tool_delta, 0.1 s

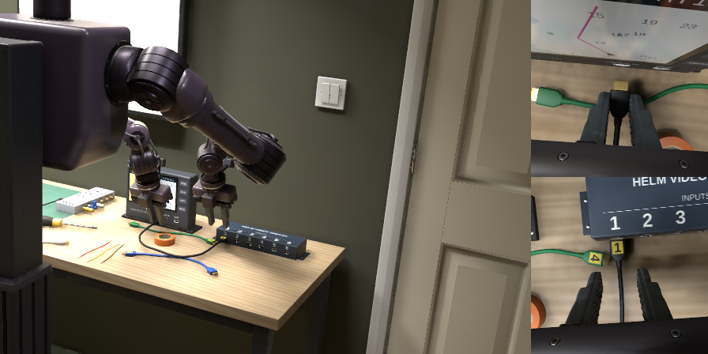R -78 636 1775, 15 94 31, 92 -1 -40, 34. L -261 675 1868, 17 91 37, 92 -1 -40, 19. Base. Camera 1466, 2 27 96, 100 -8 0

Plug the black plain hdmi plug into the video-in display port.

R480500468500499500500 L500500500500500500481 B500500500
